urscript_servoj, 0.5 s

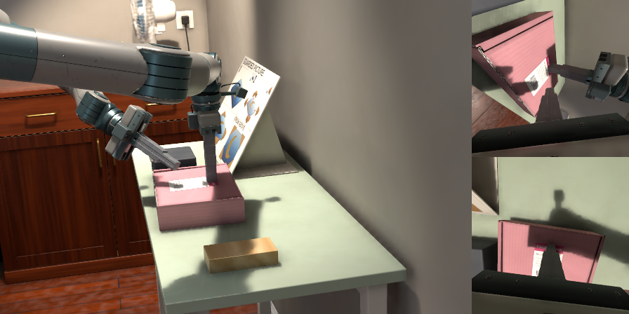R joints 77 7 -93 80 -102 83 77, 615 51 72, 0 0 -100, -5 -100 0, 0. L joints 49 49 -89 133 -6 -47 -2, 527 54 113, 66 -60 -46, 56 -3 83, 0. Torso joints 739. Base. Camera 389 -1498 580, 17 94 -28, 98 -20 -5
servoj([1.3516, 0.1262, -1.6268, 1.3973, -1.7754, 1.4536, 1.3356]) # right
rq_move(255) # right
servoj([0.8484, 0.8494, -1.5482, 2.3193, -0.0960, -0.8227, -0.0391]) # left
rq_move(255) # left
set_torso([0.739])
set_base([0.000, 0.000, 0.0000])

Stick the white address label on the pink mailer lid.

servoj([1.3464, 0.1247, -1.6282, 1.3915, -1.7759, 1.4489, 1.3309]) # right
servoj([0.8308, 0.8089, -1.5338, 2.1447, -0.1098, -0.6872, -0.0317]) # left
rq_move(254) # left
set_base([0.000, 0.000, 0.0001])
